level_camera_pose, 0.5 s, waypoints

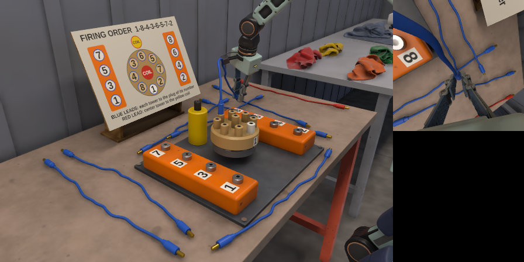R 158 433 1169, -7 95 29, -59 -28 76, 16. Base. Camera 1311, 0 45 89, 100 0 0
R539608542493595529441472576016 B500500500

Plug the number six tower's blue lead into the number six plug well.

R557581509485596523478474594000
